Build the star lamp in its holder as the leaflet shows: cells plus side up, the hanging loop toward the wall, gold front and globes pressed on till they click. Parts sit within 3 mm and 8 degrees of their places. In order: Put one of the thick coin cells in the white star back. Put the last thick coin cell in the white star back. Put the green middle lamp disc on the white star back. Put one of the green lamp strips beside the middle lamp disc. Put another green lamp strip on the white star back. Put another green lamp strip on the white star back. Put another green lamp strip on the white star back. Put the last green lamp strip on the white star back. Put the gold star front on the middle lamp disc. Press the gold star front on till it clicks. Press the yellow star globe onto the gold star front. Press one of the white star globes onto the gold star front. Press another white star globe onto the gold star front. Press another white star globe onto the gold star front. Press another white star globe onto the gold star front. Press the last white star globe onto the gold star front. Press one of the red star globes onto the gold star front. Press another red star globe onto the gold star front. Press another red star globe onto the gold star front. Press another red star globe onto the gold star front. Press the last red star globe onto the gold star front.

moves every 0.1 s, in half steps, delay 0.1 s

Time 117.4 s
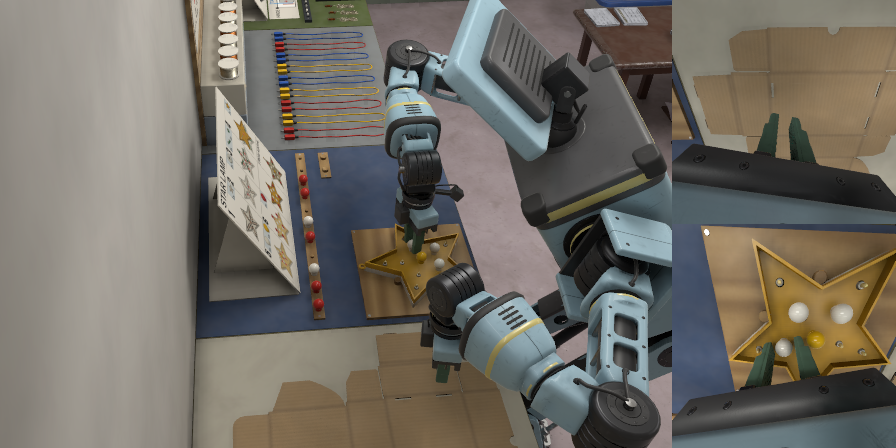C542 R547795564500600500536500407029e543726640 L551777464500600500488500401016e600728405

R499496502
R497474501e503476502
R492450497
R459452489
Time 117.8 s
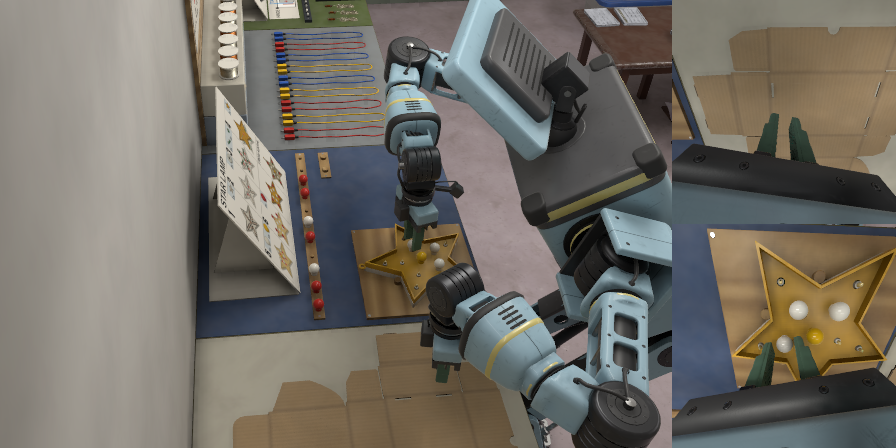C542 R546789564500600500536500407029e544721640 L551777464500600500488500401016e600728405

R424468479500500500506
R403486475
R396498475
R396506475e484510453
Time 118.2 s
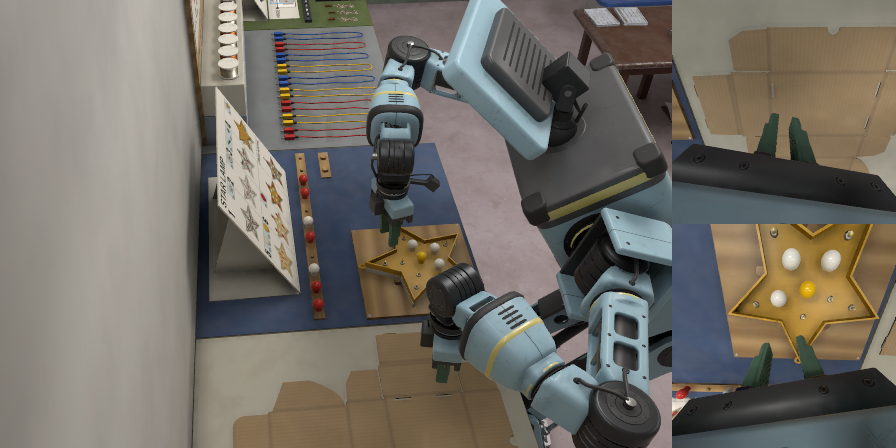C542 R527785559501600500536500407035e542722634 L551777464501600500488500401016e600728405

R394506474e486506449
R394504474e486508442
R394504474
R401514475
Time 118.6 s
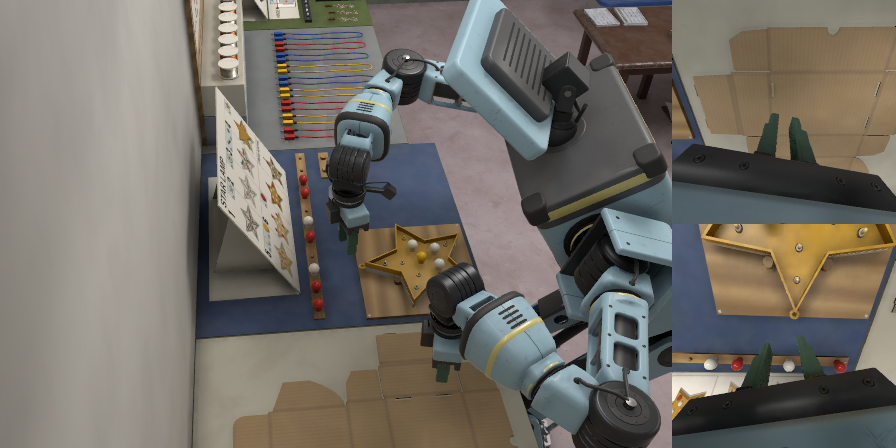C542 R505786553501600500536500407035e539724622 L551777464500600500488500401016e600728405

R413520479
R446528487
R479532495
R496522499
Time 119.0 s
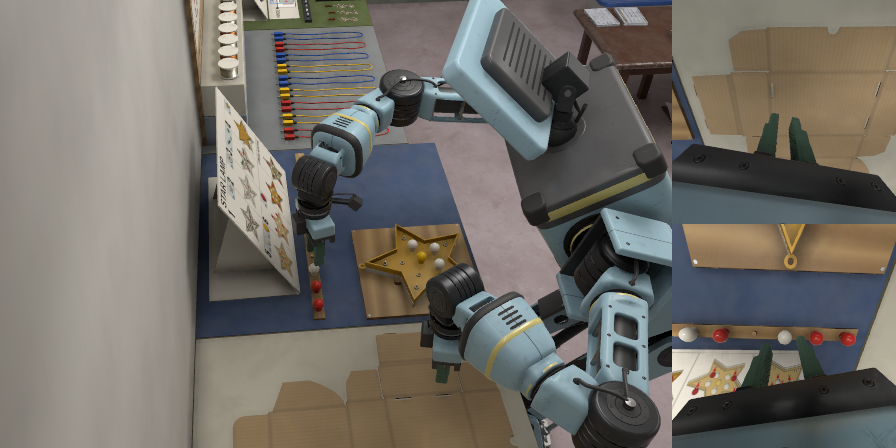C542 R493791550501600500536500407035e538729612 L551777464501600500488500401016e600728405

hold
hold
hold
R500516500
